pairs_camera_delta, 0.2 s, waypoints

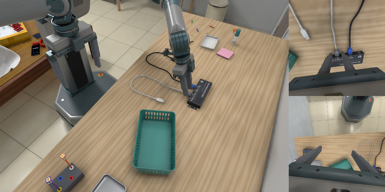R -217 -79 703, 0 64 77, 67 -57 47, 128. L 208 -28 966, 26 73 63, 51 -66 55, 39. Camera 758, 0 -64 -77

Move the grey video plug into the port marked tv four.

R: position x=+0 y=+0 z=+0 rotation rx=-0.1 ry=+0.0 rz=+0.0 | L: position x=+1 y=+10 z=+13 rotation rx=-0.1 ry=+0.0 rz=-0.1
